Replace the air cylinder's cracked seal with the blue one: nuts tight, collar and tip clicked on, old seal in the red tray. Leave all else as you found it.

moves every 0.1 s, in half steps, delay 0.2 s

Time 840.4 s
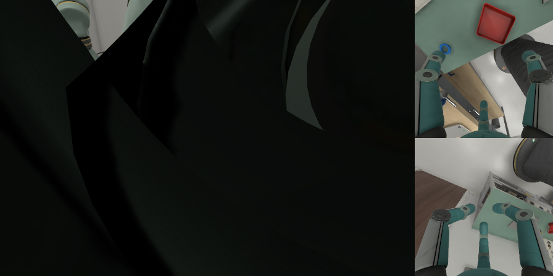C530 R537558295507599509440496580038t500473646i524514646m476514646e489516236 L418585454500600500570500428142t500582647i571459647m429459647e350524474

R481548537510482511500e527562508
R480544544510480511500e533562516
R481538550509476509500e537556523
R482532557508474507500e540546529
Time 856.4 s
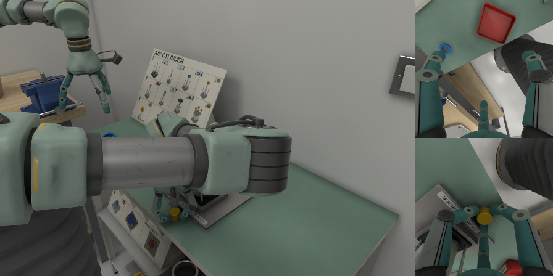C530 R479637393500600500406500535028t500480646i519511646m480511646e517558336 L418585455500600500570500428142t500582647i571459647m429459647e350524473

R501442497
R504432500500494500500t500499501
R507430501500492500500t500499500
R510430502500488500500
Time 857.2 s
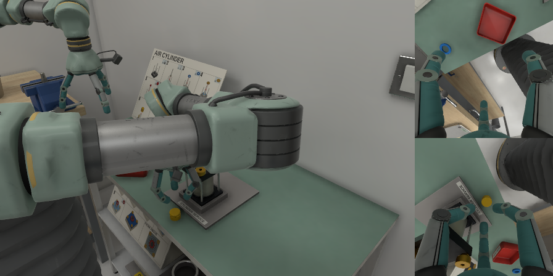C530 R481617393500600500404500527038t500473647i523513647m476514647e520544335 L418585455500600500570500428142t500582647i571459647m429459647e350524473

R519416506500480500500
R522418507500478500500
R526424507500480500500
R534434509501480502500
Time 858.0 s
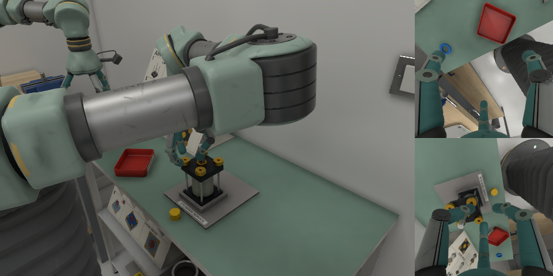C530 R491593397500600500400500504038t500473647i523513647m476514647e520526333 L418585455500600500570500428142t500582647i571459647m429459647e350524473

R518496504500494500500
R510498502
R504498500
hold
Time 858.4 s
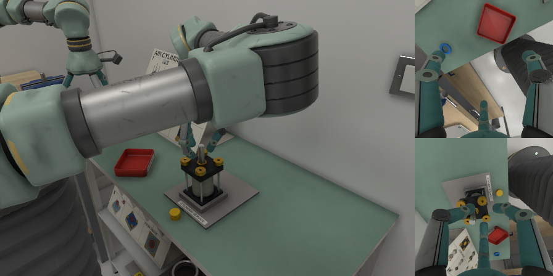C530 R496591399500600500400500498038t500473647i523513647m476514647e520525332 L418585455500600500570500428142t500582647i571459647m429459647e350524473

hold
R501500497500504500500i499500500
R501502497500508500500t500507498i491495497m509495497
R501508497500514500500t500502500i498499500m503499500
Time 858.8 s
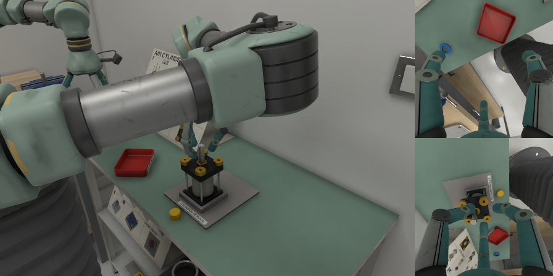C530 R496591399500600500400500498038t500473647i523513647m476514647e520525332 L418585455500600500570500428142t500582647i571459647m429459647e350524473

R499514498500518500500t500509497i488493495m512493495
R499524498500522500500t500498501i503501501m498501501
R499532498500522500500t500498501i503502501
R499544498
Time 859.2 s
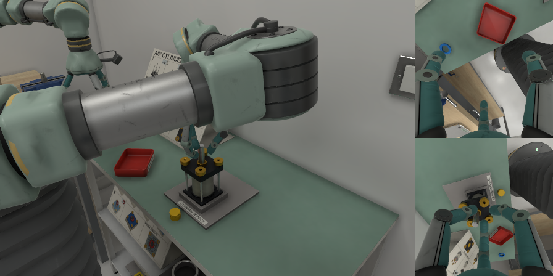C530 R496594399500600500400500508021t500480645i515509644m485509644e520528333 L418585455500600500570500428142t500582647i571459647m429459647e350524473

R499552498
R499550498500502500500
R501542497
R500528496
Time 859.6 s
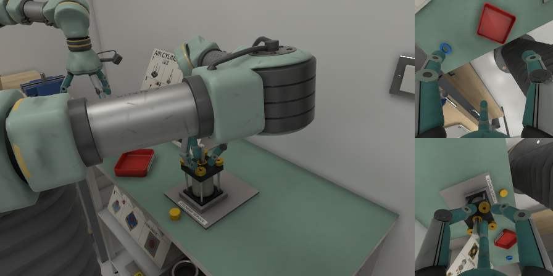C530 R496603399500600500401500514032t500476646i521512646m479512646e521533333 L418585455500600500570500428142t500582647i571459647m429459647e350524473

R500518496
R499508498
R499504498
hold
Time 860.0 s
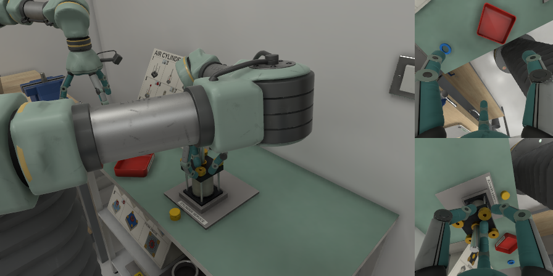C530 R497607399500600500401500515032t500476646i521512646m479512646e521536333 L418585455500600500570500428142t500582647i571459647m429459647e350524473

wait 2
R498498496502498499500t500505500i497498500m504498500
R496498497
R496498497500496500500t500505500i496498500m504497500
R497498499500496500500t500505500i496498500m504497500
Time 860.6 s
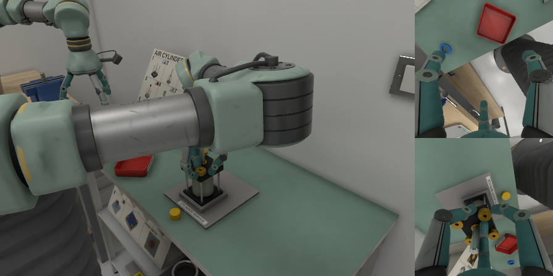C530 R496607399500600500401500514028t500478646i520511646m481512646e521537333 L418585455500600500570500428142t500582647i571459647m429459647e350524473

R499498498500494500500t500505500i496498500m499500500
R499498498500488500500t500503498i496497498m505497498e499492503
R498498496500452500500t500511494i486492492m515491492
R499498498500412500500t500518490i478487485m524486485
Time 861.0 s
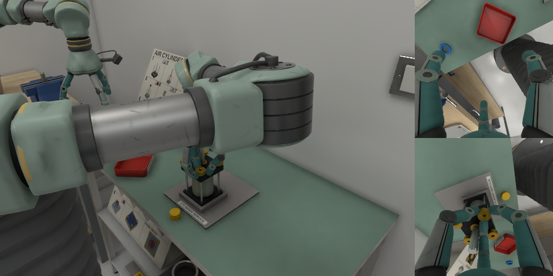C530 R496607399500600500401500511023t500482647i517510647m482510647e521536334 L418585455500600500570500428142t500582647i571459647m429459647e350524473

R499496498500384500500t500514493i483489490m520490489
R499496498500374500500t500514493
R499496498501372502500t500516492i481487488m522489487
R499496498501378502500t500518490i479486486m524488485
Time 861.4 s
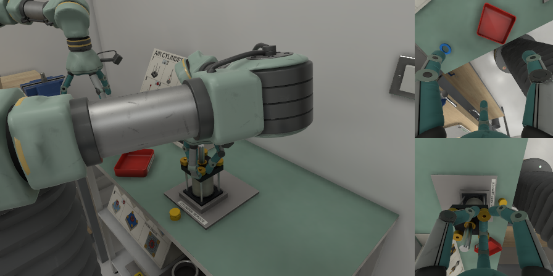C530 R496608399500600500408500460020t500483646i515510646m483509646e520532335 L418585455500600500570500428142t500582647i571459647m429459647e350523474

R498496496501414502500t500520489i477485484m526487483
R498496496502456499500
hold
Rm525486483
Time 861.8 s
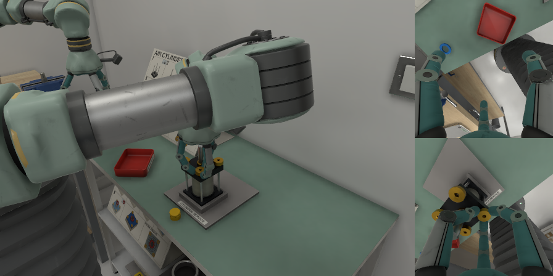C530 R496608399500600500451500413019t500483646i515509645m484509646e520529335 L418585455500600500570500428142t500582647i571459647m429459647e350523474

hold
Rt500515492i482489489m519489488
R500494496t500505498i494496497m507496497
R500492496t500499500i501500500m499500500
R498480496t500498500i502501500m498501500
R498472496t500498500i502502500m498502500
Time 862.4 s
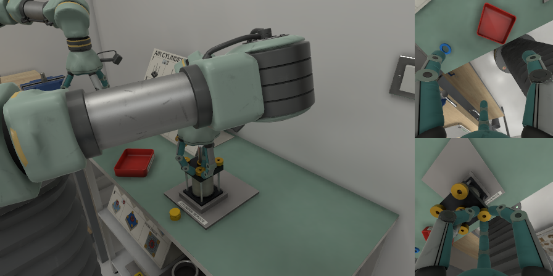C530 R496607399500600500454500411021t500482646i516509646m483510646e520529335 L418585455500600500570500428142t500582647i571459647m429459647e350523474

R498474496
Rt500498500i501501500
Rt500498500i501501500m499500500
Rt500498500i502501501m499500500
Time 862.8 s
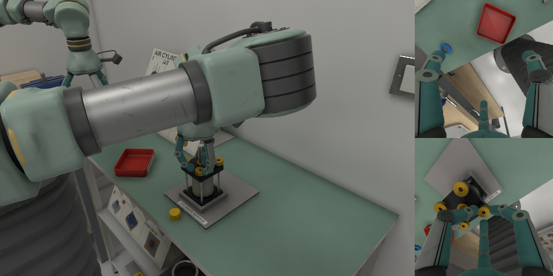C530 R496604399500600500454500411026t500480646i518511646m481511646e520527334 L418585455500600500570500428142t500582647i571459647m429459647e350523474

hold
R499498498500508500500t500504500i498499500m503498500
R499498498500544500500i496498500m504498500
R499498498500586500500t500504500m504498500
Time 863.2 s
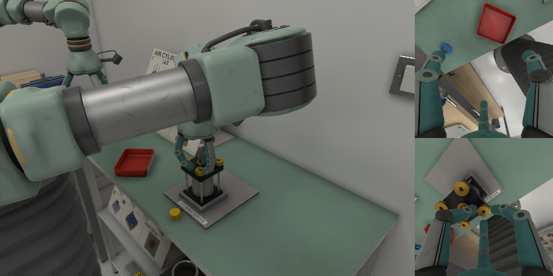C530 R496604399500600500454500411029t500477646i520512647m481511646e520527334 L418585455500600500570500428142t500582647i571459647m429459647e350523474

R498498496500616500500t500504500i496498500m504498500
R498498496500628500500t500504500i496497500m504498500
R498498496500630500500t500503499i496497498m504497498
R501498497500624500500t500511495i486492492m514492492
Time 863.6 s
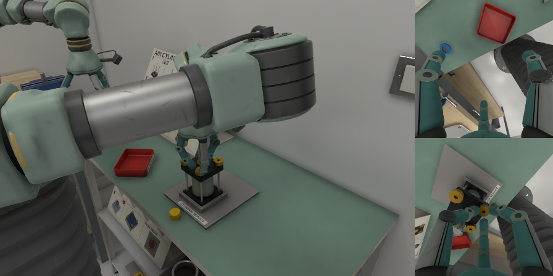C530 R496604399500600500416500446018t500483646i515509646m485509647e520530334 L418585455500600500570500428142t500582647i571459647m429459647e350523474

R501498497500586500500t500504499i495497498m505497498
R501498497500544500500t500510495i487493493m513493493
Rt500495503i506504504m494503504
Ri506504504
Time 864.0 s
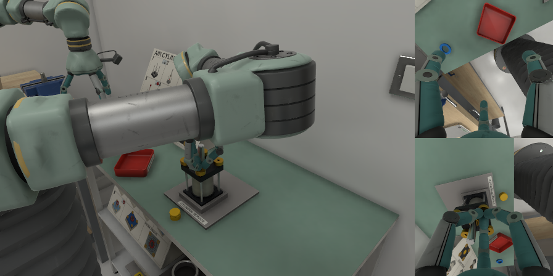C530 R496604399500600500400500509001t500490644i507504643m493504643e521534333 L418585455500600500570500428142t500582647i571459647m429459647e350523474

hold
R499498498t500496501i504503502m495503502
R499506498
R499516498500492500500t500498500i502501500
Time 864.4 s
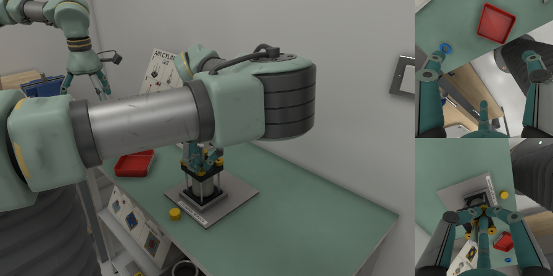C530 R496604399500600500401500512012t500486646i512507646m488506646e521534333 L418585455500600500570500428142t500582647i571459647m429459647e350523474

R499516498500456500500m499501500
R498510496500416500500e496482509
R500510496500386500500e495478512
R500508496500376500500m498503502
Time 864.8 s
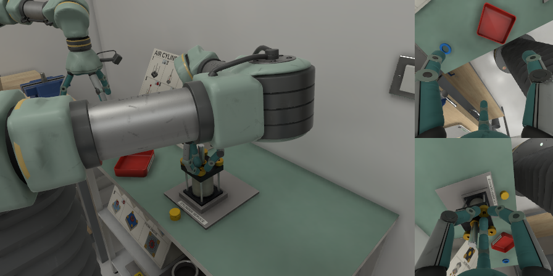C530 R496605399500600501400500497015t500484646i514509646m487506645e521533334 L417585455500600500570500429142t500582647i571459647m429459647e350523474

R500508496498372501500m498504502
R500506496499378498500
R500498496499414498500i501498501m497504503
R499490494500462500500m497504503
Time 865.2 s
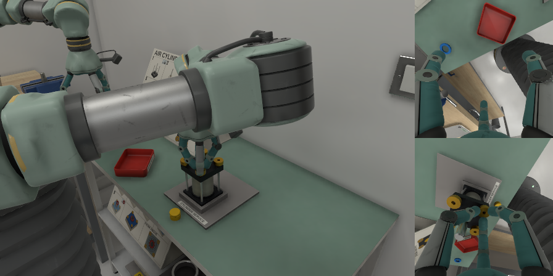C530 R496605399500600500428500430016t500484646i514509646m487506645e520528335 L417585455500600500570500429142t500582647i571459647m429459647e350524474

R500488496500528500500m497504502
R500490496500580500500m500501500
R498494496500614500500i500500499m501499499
R498496496500624500500m502498499
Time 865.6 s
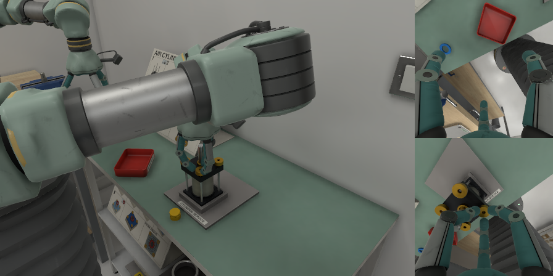C530 R496604399500600500439500421019t500483647i515508647m484510648e520528334 L418585455500600500570500428142t500582647i571459647m429459647e350524474

R499496498500626500500
R499500498499620498500i500501500
R499508498500584500500
R498516496500536500500
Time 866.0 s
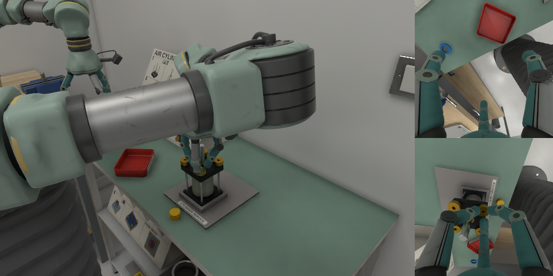C530 R496604399500600500401500484017t500483647i515508646m486509647e521532333 L418585455500600500570500428142t500582647i571459647m429459647e350524473

R501514497500470500500
R501508497500418500500
R498506496500386500500
R498506496500374500500
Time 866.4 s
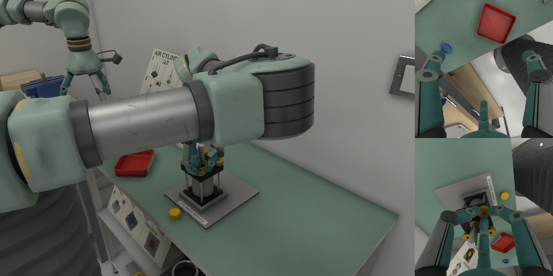C530 R496605399500600500400500498017t500484646i514509646m486508646e521533334 L417585455500600500570500429142t500582647i571459647m429459647e350524473

R498506496500370500500
R500504496500376500500
R498496496498414501500
R498488496498462501500i500499501
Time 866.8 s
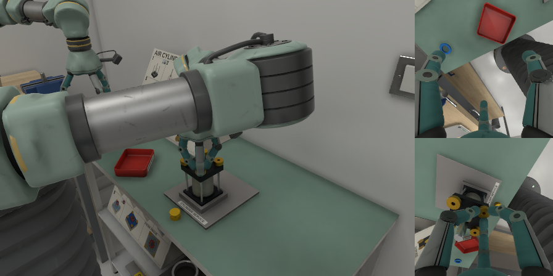C530 R496605399500600501428500431017t500483646i515509646m486508646e520529334 L418585455500600500570500428142t500582647i571459647m429459647e350524474

R499486498500528500500
R498490496500580500500e500504500
R498494496500612500500i499500499
R498496496499622498500
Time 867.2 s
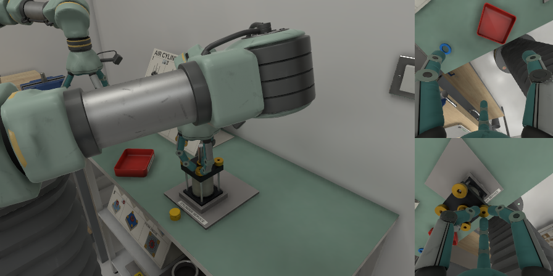C530 R496604399500600500438500421017t500483647i515508647m486508647e520528334 L418585455500600500570500428142t500582647i571459647m429459647e350524473

R501496497499626498500
R499500498500620500500
R501510497500584500500
R499516498500534500500
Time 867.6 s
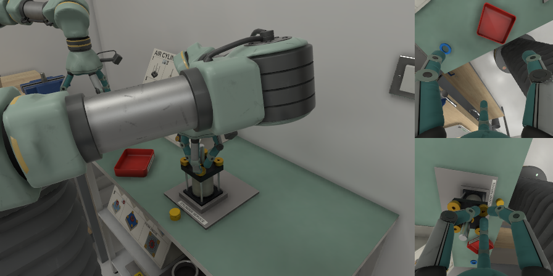C530 R496604399500600500401500484017t500483647i514508646m486508647e520531334 L418585455500600500570500428142t500582647i571459647m429459647e350524473

R498514496500470500500
R498508496500418500500
R498508496500386500500i501500501
R501506497500374500500
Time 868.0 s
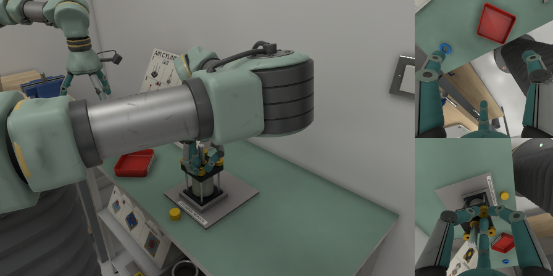C530 R496605399500600500400500498016t500483647i514509646m486508646e520532334 L417585455500600500570500429142t500582647i571459647m429459647e350524473

R500506496500370500500
R500504496500378500500m499502501
R498496496500414500500
R498488496500462500500
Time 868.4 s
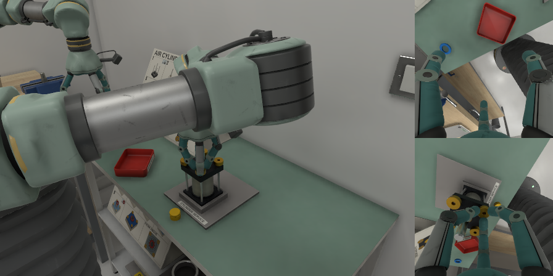C530 R496605399500600500428500431017t500483647i514509646m486507646e520528334 L417585455500600500570500428142t500582647i571459647m429459647e350524473

R498488496500526500500t500501500i501498501
R498490496500580500500
R498494496500612500500i499500500m501500500
R499496498500624500500
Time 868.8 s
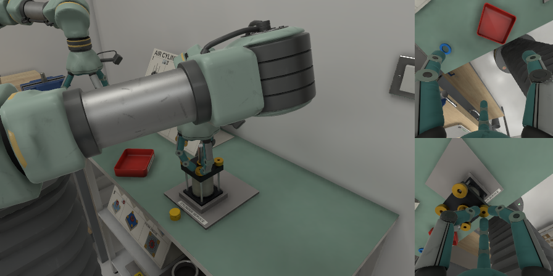C530 R496604399500600500438500421018t500484647i515508647m485509647e520527334 L418585455500600500570500428142t500582647i571459647m429459647e350524473

R501496497500626500500m500499500
R501500497500620500500e501518502
R501508497500584500500
R499516498500534500500
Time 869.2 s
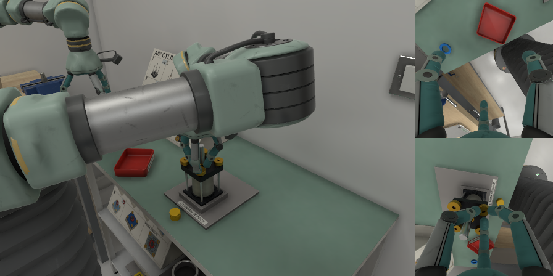C530 R496604399500600500401500484017t500484647i514508647m486509647e521531333 L418585455500600500570500428142t500582647i571459647m429459647e350524473

R499514498500468500500
R498510496500418500500
R498508496500386500500
R498508496500374500500i501500500
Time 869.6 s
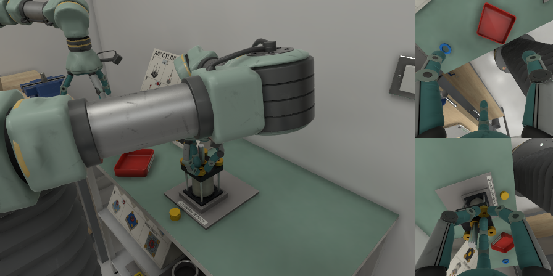C530 R496605399500600501400500497016t500484647i514508647m486507646e520531334 L417585455500600500570500428142t500582647i571459647m429459647e350524473

R499508498498370501500t500499500m500502501
R498506496498378501500
R498496496500414500500i500499500m500502501
R500488496500462500500
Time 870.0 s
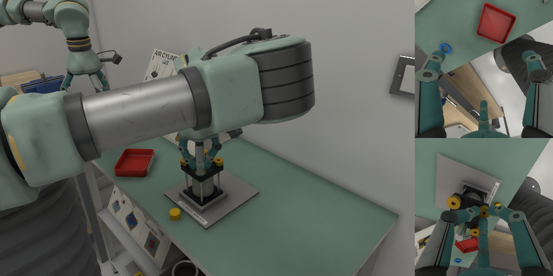C530 R496605399500600500428500431017t500483647i514509647m486507646e520528335 L418585455500600500570500428142t500582647i571459647m429459647e350524473

R500486496500526500500t500501500m500502501
R500488496500580500500m500501500
R498494496500612500500m500500499
R498498496500624500500m500499499
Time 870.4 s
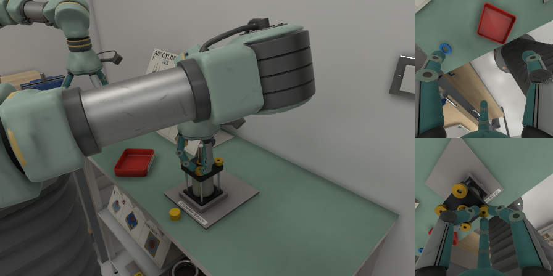C530 R496604399500600500438500421018t500483647i514508647m485509647e520527334 L418585455500600500570500428142t500582647i571459647m429459647e350524473

R499498498499626498500
R499500498499620498500
R499508498500584500500
R499516498500534500500
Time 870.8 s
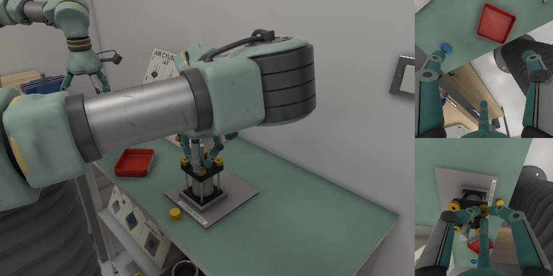C530 R496604399500600500401500484017t500484647i514508647m486508646e520531334 L418585455500600500570500428142t500582647i571459647m429459647e350524473

R498514496500470500500
R498508496500418500500
R498506496500386500500
R499506498500374500500i500501500m500501501
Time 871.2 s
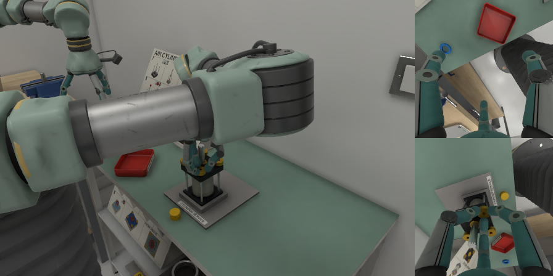C530 R496605399500600500400500498017t500483647i514508646m485508646e520532334 L417585455500600500570500428142t500582647i571459647m429459647e350524473

R499506498500370500500m501501501
R499506498500376500500
R498506496498414501500i500499500m501502501
R500506496498456501500
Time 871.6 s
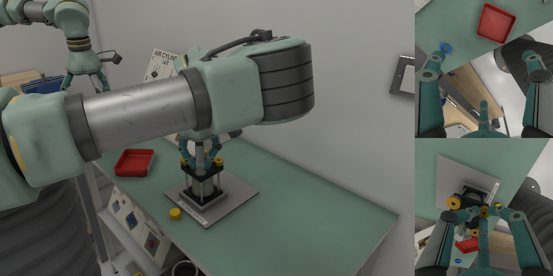C530 R496605399500600500428501431017t500483647i514509646m485507646e520528335 L418585455500600500570500428142t500582647i571459647m429459647e350524473

hold
R500506496500494500500
Rm500502502
Ri500498501
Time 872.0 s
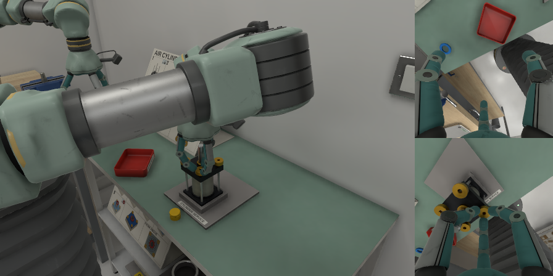C530 R496605399500600500450500414017t500483647i514509646m486508646e520527335 L417585455500600500570500428142t500582647i571459647m429459647e350524473

R500496496
R500488496500506500500e498488501
R500488496500542500500i500498500m500503501
R498490496500584500500m501502500
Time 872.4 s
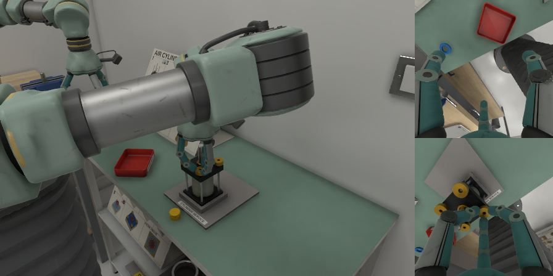C530 R496605399500600500450500413018t500483647i515509647m485508647e520526335 L417585455500600500570500428142t500582647i571459647m429459647e350524473

R498494496500612500500i500500499m500500499
R498496496500624500500m500498499
R498498496500626500500i500501500
R499500498500620500500i500501500
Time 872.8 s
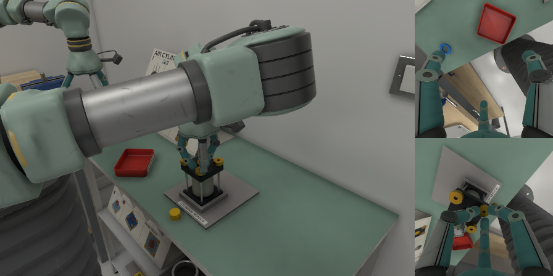C530 R496604399500600500415500448017t500483647i515507647m486510647e520528334 L418585455500600500570500428142t500582647i571459647m429459647e350524473

R499508498500584500500
R499516498500536500500
R499514498500470500500
R499508498500418500500
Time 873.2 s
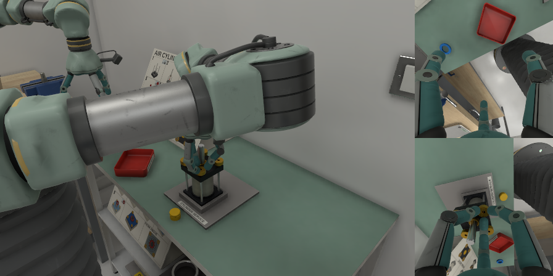C530 R496604399500600500400500509017t500483647i514508647m486508647e521532333 L418585455500600500570500428142t500582647i571459647m429459647e350524473

R500506496500384500500
R500506496500374500500
R498506496500370500500
R498506496500378500500m500501500
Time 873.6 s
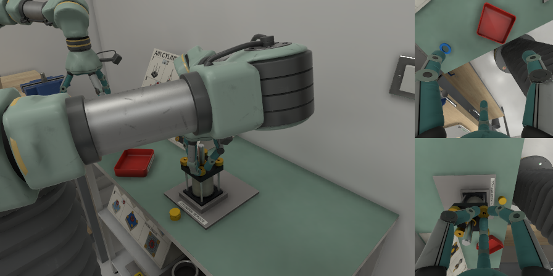C530 R496605399500600500407500463017t500483647i514508646m486508647e520529334 L417585455500600500570500428142t500582647i571459647m429459647e350524473

R498496496500414500500
R498488496500462500500
R498486496500526500500
R498490496500578500500
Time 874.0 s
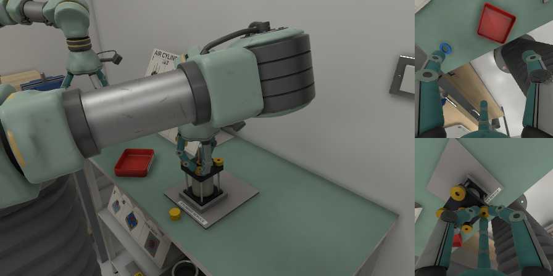C530 R496605399500600500447500415018t500483647i514509647m485508646e520526334 L418585455500600500570500428142t500582647i571459647m429459647e350524473

R499494498500612500500e501512502
R498498496498624501500
R499496498500626500500
R501500497499620498500
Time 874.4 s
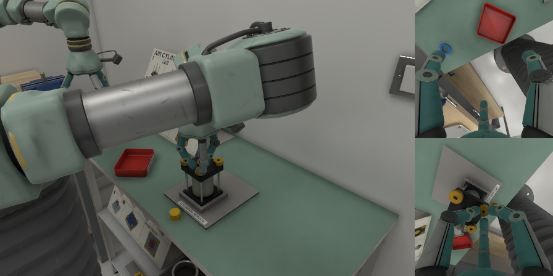C530 R496604399500600500415500448017t500483647i515508647m486509647e520528334 L418585455500600500570500428142t500582647i571459647m429459647e350524473

R501508497499584498500
R499516498500536500500
R499514498500470500500
R498508496500418500500m499500500
